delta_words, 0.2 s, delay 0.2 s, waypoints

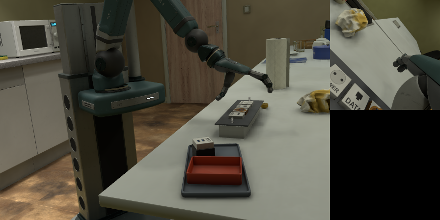R 231 236 1023, 12 98 -16, 90 -18 -40, 96, tips 19 -36 107, 21 130 107, 4 130 108. Base. Camera 318, -2 24 97, 100 8 0

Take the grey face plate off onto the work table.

R left 2 down 34 tipaway 0t497514511i500482514m500482515 B500500500
